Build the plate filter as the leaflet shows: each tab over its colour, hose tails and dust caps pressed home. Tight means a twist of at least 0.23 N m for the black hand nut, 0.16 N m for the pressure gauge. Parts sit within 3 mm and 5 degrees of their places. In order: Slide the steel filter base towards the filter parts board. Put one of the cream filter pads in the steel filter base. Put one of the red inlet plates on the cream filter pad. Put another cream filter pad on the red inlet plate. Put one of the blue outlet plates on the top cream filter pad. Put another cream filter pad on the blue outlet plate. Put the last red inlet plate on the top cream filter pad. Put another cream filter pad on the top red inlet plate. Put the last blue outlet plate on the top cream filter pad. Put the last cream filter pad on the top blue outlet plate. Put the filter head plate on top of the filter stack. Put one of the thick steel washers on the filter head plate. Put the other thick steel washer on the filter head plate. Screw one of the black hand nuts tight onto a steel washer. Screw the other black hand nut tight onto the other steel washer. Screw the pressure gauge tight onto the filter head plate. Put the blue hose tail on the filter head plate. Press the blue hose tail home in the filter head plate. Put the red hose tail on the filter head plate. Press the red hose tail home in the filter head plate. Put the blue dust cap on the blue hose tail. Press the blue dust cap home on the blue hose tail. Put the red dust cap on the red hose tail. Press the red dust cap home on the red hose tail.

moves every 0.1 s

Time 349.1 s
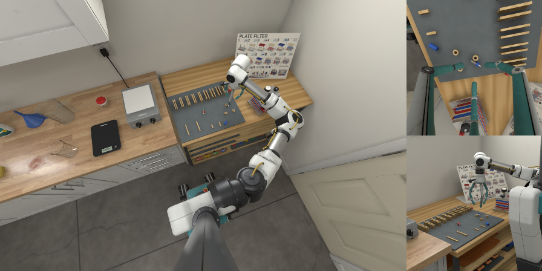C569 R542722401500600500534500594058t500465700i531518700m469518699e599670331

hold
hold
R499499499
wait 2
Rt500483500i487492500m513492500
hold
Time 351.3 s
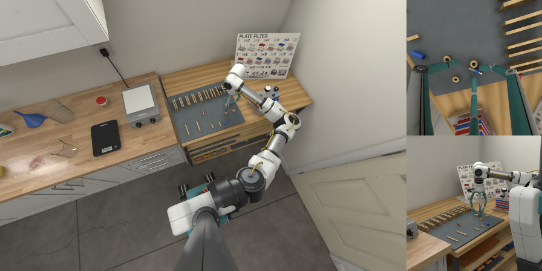C569 R541738401500600500543500590049t500448700i518510700m482510699e599676330

hold
hold
hold
R500499498
hold
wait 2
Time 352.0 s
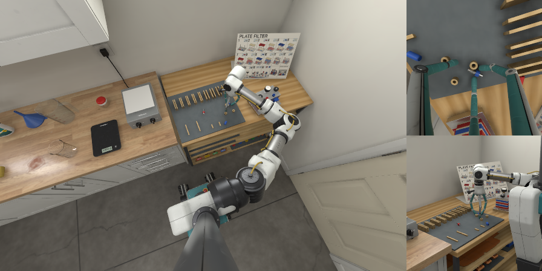C569 R542740402500600500544500590049t500448700i518510700m482510699e599676330

Ri494497500m506497500
hold
Ri495497500
Rm503498500
Ri496498499m504498500
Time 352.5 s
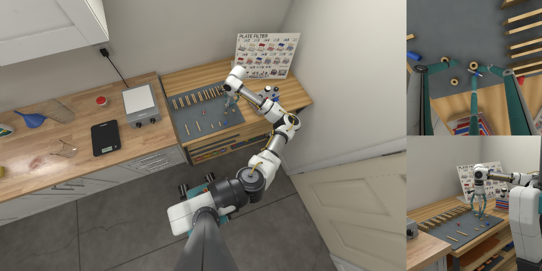C569 R542740402500600500544500590041t500448700i513507700m487507700e599676330

Ri495498499m506497500
Ri493498498m507498499
Ri492498498m508498498
Rm508500497
Ri491499497m507502497
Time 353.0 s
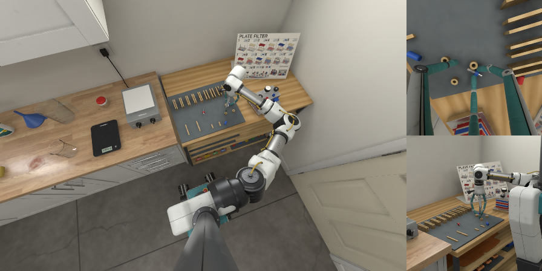C569 R542740402500600500544500590040t500448700i512506700m488506700e599676330

hold
hold
hold
R499497499
R499495499
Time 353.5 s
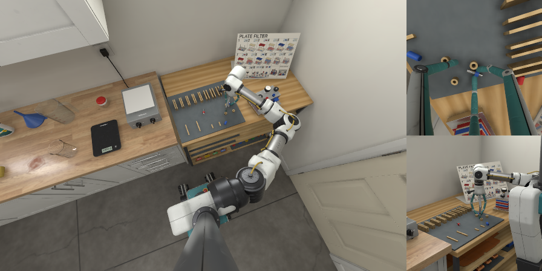C569 R541740402500600500544500590041t500448700i511506699m487508700e599676330

R499488499
R499481499
R500474499
R500470498e500488503
R498465498
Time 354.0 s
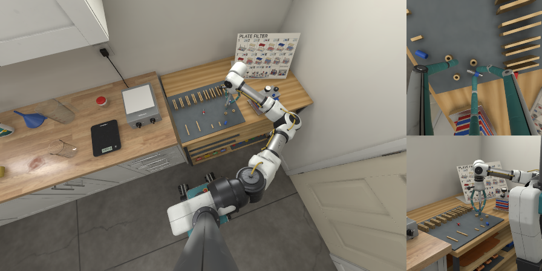C569 R541732402500600500544500590041t500448700i511506699m487508700e599674331

R494463496
R484464493
R472469489
R456483483
R444499478
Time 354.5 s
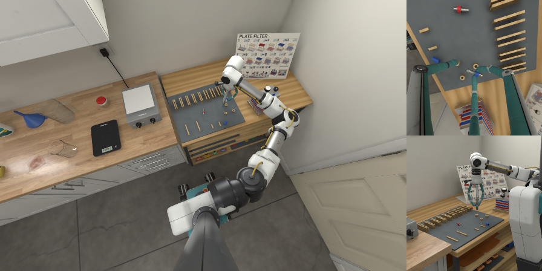C569 R532722399500600500544500590041t500448700i511506699m487509700e596671334

R440517476
R443529477
R456533482
R470531487
R484526492
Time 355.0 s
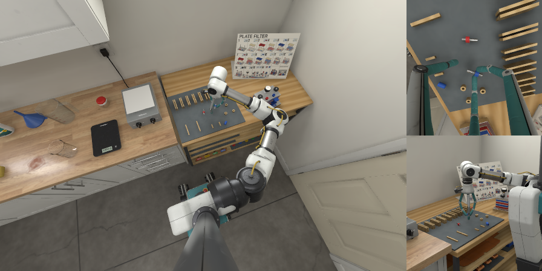C569 R515732392501600500544500590041t500448700i511506699m487509700e587678338

R492520496
R497516497e502504498
R499514498
R499511499
R500507499
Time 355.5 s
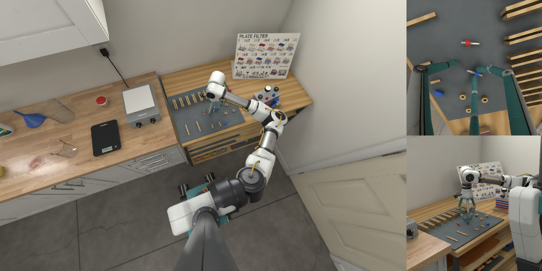C569 R514739391500600500544500590041t500448700i511506699m487509700e587680338

R499503499
hold
hold
hold
Ri506503500m493504500
Ri504503499m494503500
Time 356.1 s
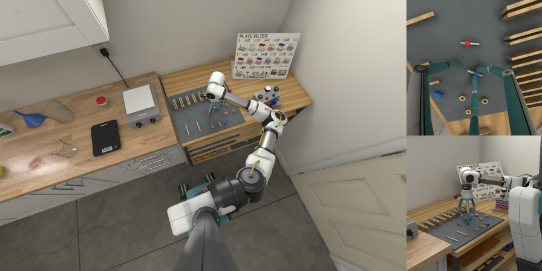C569 R514739391500600500544500590042t500448700i512507699m486509700e587681337

Ri505502499m494503500
Ri507504500m496502500
Rm498501500
Ri504503501m499500500
Ri501501501
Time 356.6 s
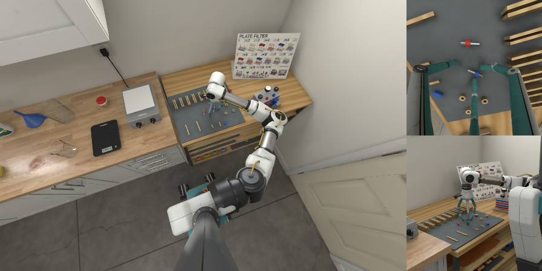C569 R514739391500600500544500590054t500448700i521512700m479513700e587681337

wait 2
R500495499
R500490499
R500480499
R499471499
R499463499e499483505
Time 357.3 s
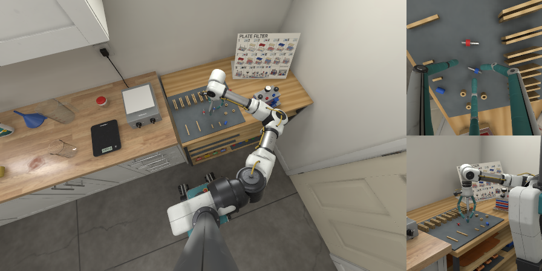C569 R514735391500600500544500590054t500448700i521512700m479513700e587679338

R499459498e501475506
R499463498e502475505
R500471498
R500482498
hold
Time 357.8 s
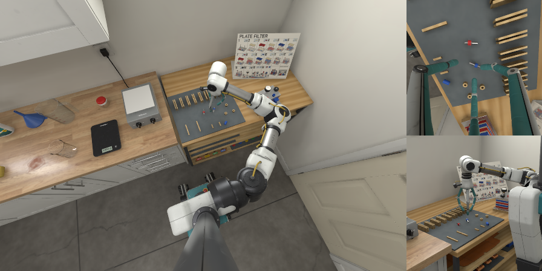C569 R514722391500600500544500590054t500448700i521512700m479513700e587671340

hold
R499498499
hold
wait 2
R499494499t500503500i506504500m494503500
R499489499500499500500t500508500e503490500
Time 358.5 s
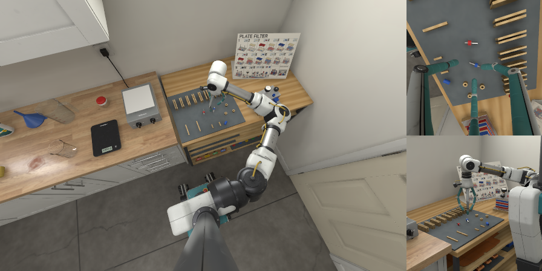C569 R514722391500600500544500590056t500449700i523513700m478513700e587671340

R499480498500493500500t500512500e502482502
R499473498500484500500t500512500e502473503
R498473498500470500500t500512500e501473503
R497477498500457500500t500508498i488493497m512493497e502479501
R496488498500446500500t500501500i500499500m500500499
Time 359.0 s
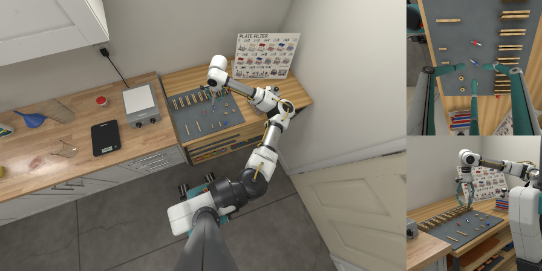C569 R513713391500600500513500599040t500468699i521512698m479512698e587663341

R496497497500438500500t500501500i503501500m497502500
R495505497500434500500i506504501
R495510497500433500500
R495516497500435500500
R495521497500441500500
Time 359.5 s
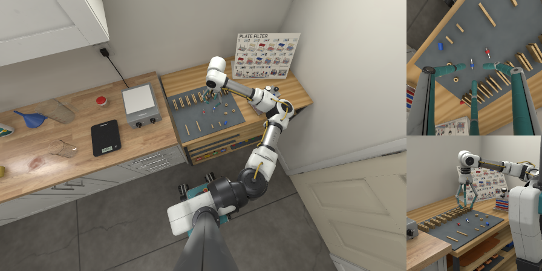C569 R511716390500600500433500574049t500469699i527516699m473516699e587663341

R496522498500453500500e501507499
R497518498500466500500
R498512498500480500500
R499505498
hold
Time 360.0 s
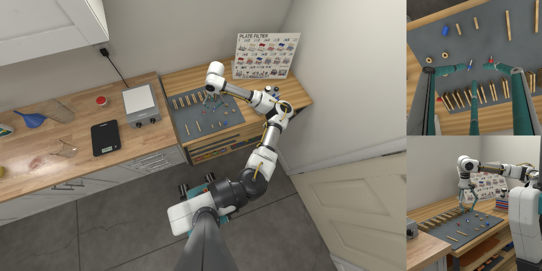C569 R511722390500600500410500544049t500469699i527516699m473516699e587665341

hold
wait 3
Rt500507501i488493502m512493502
hold
Rt500505500i486492500m514492500
Ri488493498m512493498
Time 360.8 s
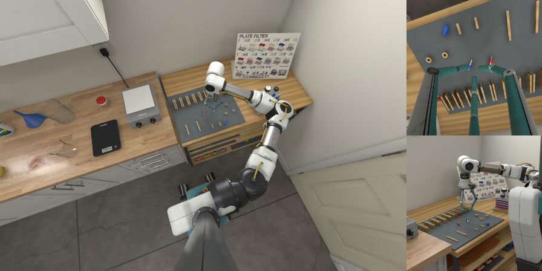C569 R511722390500600500410500544026t500475700i514509701m486509701e587665341

hold
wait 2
Ri499499500
hold
hold
R498505504501494500500
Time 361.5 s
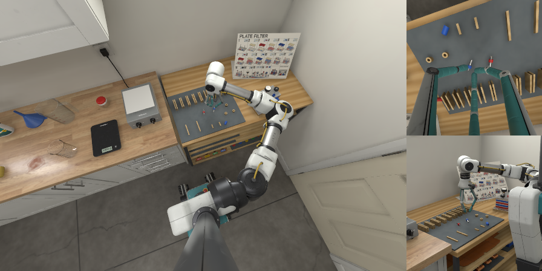C569 R511722390500600500410500544013t500476699i506503699m494504699e587665341

R497513510501487500500
R496525516501480500500
R496533519501477500500
R496534515500481500500
R498530509
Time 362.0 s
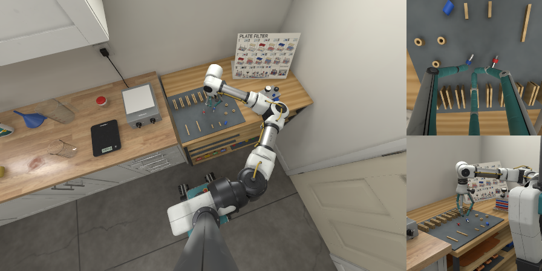C569 R510733396500600500402500521013t500476699i506503699m494504699e584669342

R499520503501494500500
R499513500
hold
R499503499
hold
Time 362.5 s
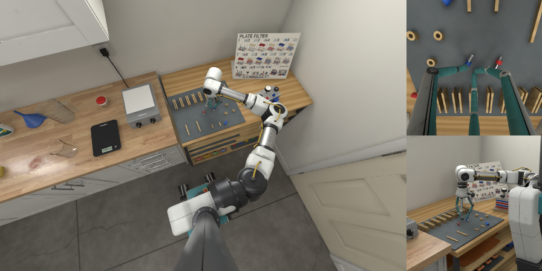C569 R509737397500600501402500518013t500476699i506503699m494504699e583671342

hold
R499499498
R499498498
R499495497t500499501
R500490495
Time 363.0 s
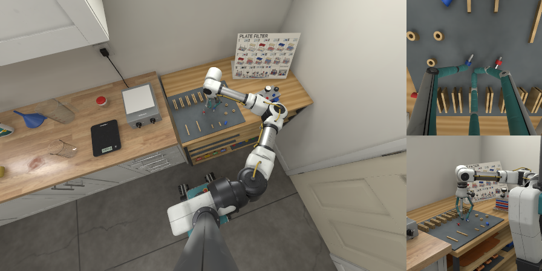C569 R509737397500600501402500518013t500475700i506503699m494504699e583671342

R503474487
R506460478
R507456476t500501499e516481494
R506463478
R504476486
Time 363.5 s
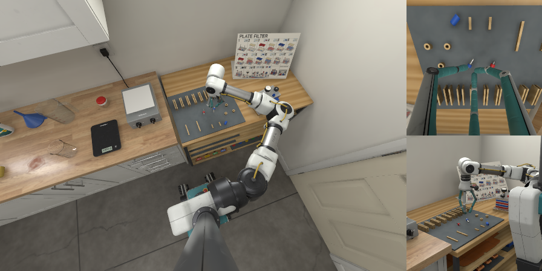C569 R511724390500600501402500518013t500476699i506503699m494504699e588666340

hold
R500494496
hold
hold
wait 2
Rt500502500i513508500m487507500
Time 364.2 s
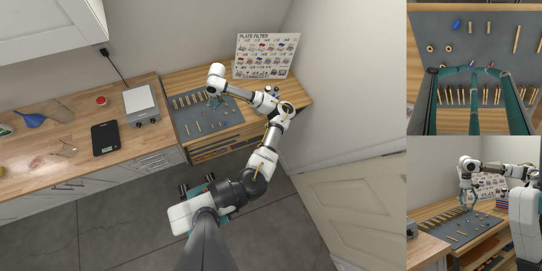C569 R512722389500600501402500518013t500476699i506504699m493504699e589665340

Rt500497500i518510500m483510500
Rt500492500i519511500m482510500
Rm490506500
hold
hold
hold
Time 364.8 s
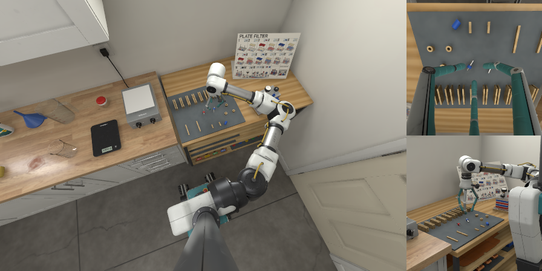C569 R512722389500600501402500518050t500468699i528516699m473516699e589665340

Rt500507500i490494500m512493500
Ri487493501m513493501
Ri487493501m513492501
Ri486492500m512493500
Ri490494499
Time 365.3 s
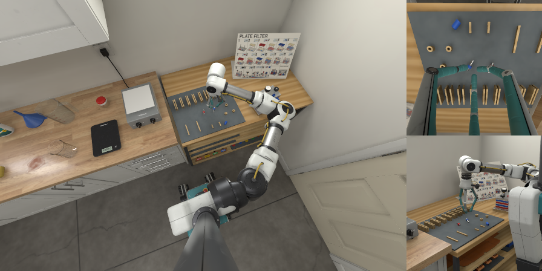C569 R512722389500600501402500518021t500475699i512507700m489506700e589665340

hold
hold
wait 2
R498505505500499500500
R496512511500498500500
R493524518499496500500
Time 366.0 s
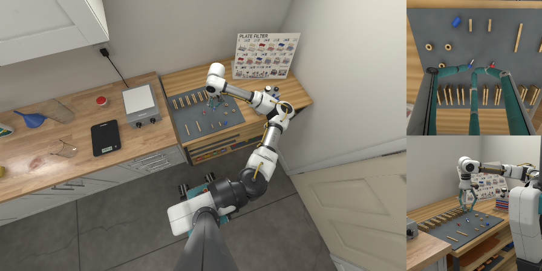C569 R511725391500600500401500517013t500475699i506504700m494503700e588665340

R492532522499496500500
R493534518
R496530511500498500500
R498521504
R499513500
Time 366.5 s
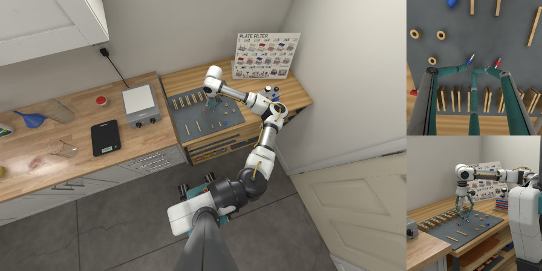C569 R510736396500600499401500513013t500475699i506504700m494503700e583670342

R499507499
R499503499
R499501499
hold
R499499499t500501501
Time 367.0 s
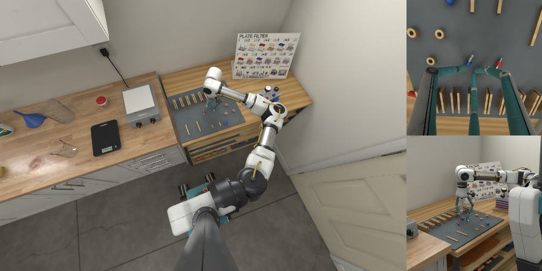C569 R509737397500600500401500513013t500475699i506504700m494503700e583671342

R499497498
R499495497t500501501
R500490495
R503475487
R507460479
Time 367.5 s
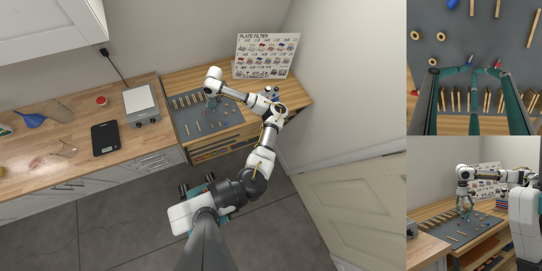C569 R510734395500600499401500513012t500476700i506504700m494503700e584670341

R508456476t500499499
R507463478
R504476486500500499500
hold
hold
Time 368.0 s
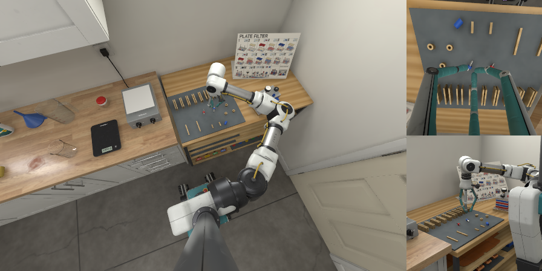C569 R512723389500600500401500513013t500475699i506504700m494503700e588666340

hold
R499498498
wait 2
Rt500503500i512507500m488507500
Rt500498500i517510500m483510500
Rt500492500i519511500m481511500
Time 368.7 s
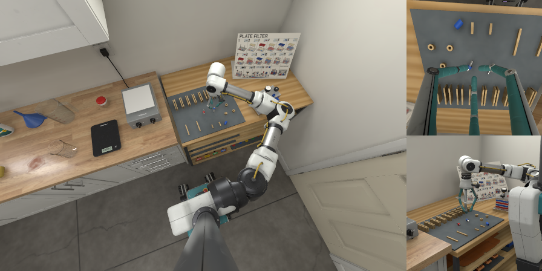C569 R512722389500600500401500513034t500475699i520511700m481511700e588665340

Rt500492500
Ri505503500
hold
hold
Rt500507500i490494500m510494500
Ri487492501m514492501
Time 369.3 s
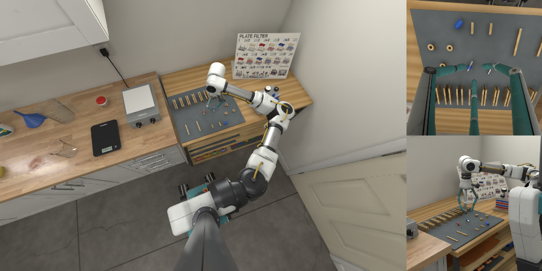C569 R512722389500600500401500513039t500473699i522513700m478513700e588665340

Ri487492501m514492501
Ri487492499m513492499
hold
Ri494497499
hold
Rm501500500
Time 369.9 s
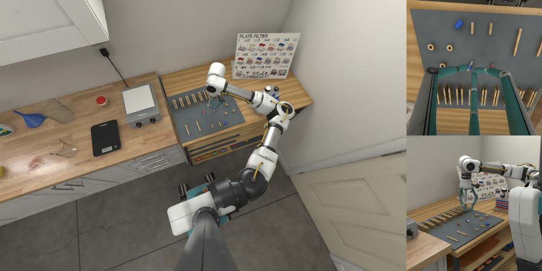C569 R512722389500600500401500513013t500476699i506503699m494503700e588665340

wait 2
R500506499
R500515499500499500500e504503497
R500529499
R499538499500498500500
R499540499
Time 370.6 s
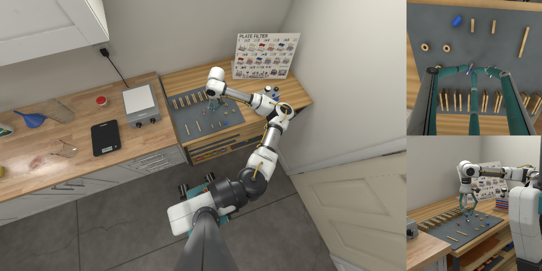C569 R512731389500600499401500512013t500476699i506503699m494503700e588667340

R499535499
R499524499
R499514499
hold
R500502499
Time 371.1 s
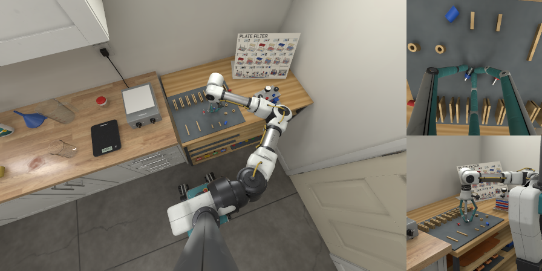C569 R512740389500600500401500511013t500476699i506503699m494503700e588671339

hold
hold
hold
Rt500510501
hold
Rt500511500
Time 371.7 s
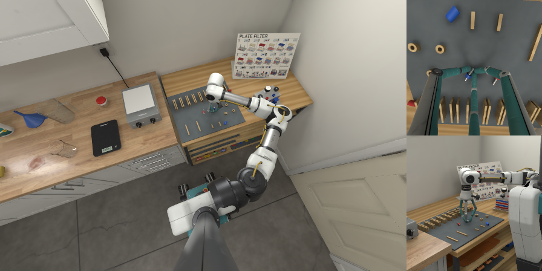C569 R512740389500600500401500511008t500483701i506504700m494504700e589671339

Rt500512498
Rt500515497
Rt500516496i499496500m502496499
Rt500515495i499492499m502493498
Rt500514494i498488498m503489497
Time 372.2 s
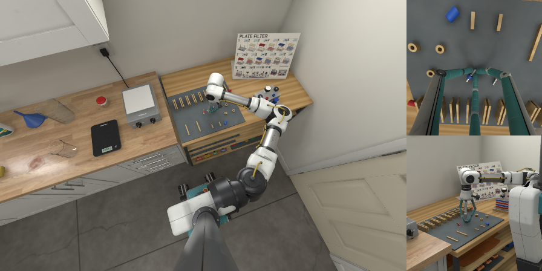C569 R512740389500600500401500511006t500490700i506507700m494507700e589671339

Rt500512494i498484496m503485496
Rt500510494i497482495m504482495
hold
hold
hold
R499494498501500500500
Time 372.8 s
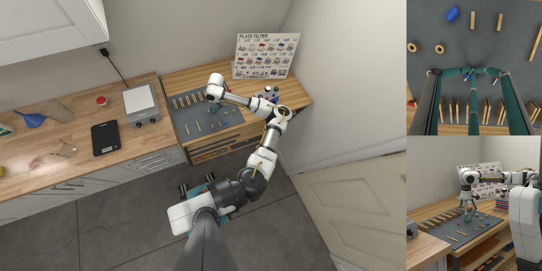C569 R512740389500600500401500511006t500484699i506501699m494501699e589672339

R500487498501501501500
R501471498503506501500
R505456498506513502500
R515444500509525504500
R527440501511537507500
